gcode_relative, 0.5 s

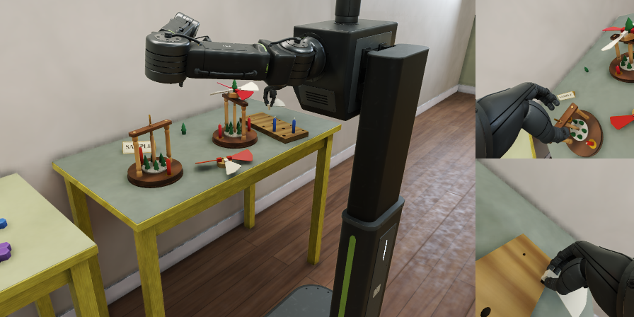R 635 -391 943, 1 4 -100, 100 -10 0, 10, tips 13 27 104, 20 49 105, 5 50 105, -8 35 47, -18 35 42. L 496 249 1197, 0 0 -100, -99 16 0, 40, tips 13 -13 104, 20 -65 105, 6 -66 106, -9 -34 55, -18 -33 50. Base. Camera -509 995 1521, 63 -64 -44, -72 -70 0

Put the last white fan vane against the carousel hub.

T1 G91 G1 X-59.4 Y72.2 Z75.5 A-0.7 B0.0 C18.6 S0.0
T2 G91 G1 X0.0 Y0.0 Z0.0 A0.0 B0.0 C0.0 S40.0
